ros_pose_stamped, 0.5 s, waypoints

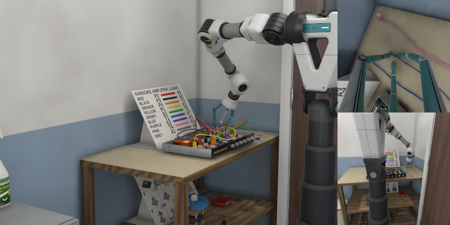R -234 -793 876, -1 -56 -83, -21 81 -54, 22, tips 0 -17 200, 15 9 200, -15 8 200. Base. Camera 1673 1066 1345, -64 -76 -15, -76 64 0
pose: {position: {x: -0.2336, y: -0.7928, z: 0.8757}, orientation: {x: 0.101, y: -0.951, z: 0.289, w: 0.037}}
gripper: {position: 0.0218}
thumb: {thumb_x: 0.0000, thumb_y: -0.0171, thumb_z: 0.1997}
index: {index_x: 0.0152, index_y: 0.0090, index_z: 0.1997}
middle: {middle_x: -0.0151, middle_y: 0.0082, middle_z: 0.1996}
base: {forward: 0.0000, left: 0.0000, turn_left: 0.000}

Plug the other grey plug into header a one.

pose: {position: {x: -0.2339, y: -0.7927, z: 0.8767}, orientation: {x: 0.105, y: -0.950, z: 0.290, w: 0.038}}
gripper: {position: 0.0226}
thumb: {thumb_x: 0.0000, thumb_y: -0.0170, thumb_z: 0.1994}
index: {index_x: 0.0152, index_y: 0.0089, index_z: 0.1997}
middle: {middle_x: -0.0148, middle_y: 0.0085, middle_z: 0.1996}
base: {forward: 0.0001, left: -0.0002, turn_left: 0.000}
